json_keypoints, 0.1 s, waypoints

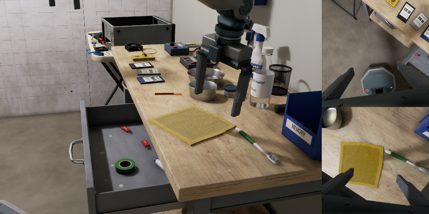R 398 -794 261, 6 10 -99, -37 -92 -12, 128. L 603 -40 432, 0 0 -100, 0 -100 0, 128. Camera -380 -1073 603, 79 46 -41, 51 -86 2
{"right": {"points": [390.8, -806.2, 380.0, 424.9, -725.7, 269.4, 370.8, -862.4, 252.2]}, "left": {"points": [603.7, -39.8, 551.5, 603.5, -113.6, 431.4, 603.4, 34.4, 431.7]}}

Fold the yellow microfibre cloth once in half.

{"right": {"points": [390.5, -809.4, 360.0, 423.9, -729.3, 248.9, 369.6, -866.0, 232.5]}, "left": {"points": [603.6, -39.2, 551.7, 603.5, -113.1, 431.6, 603.4, 34.9, 431.8]}}
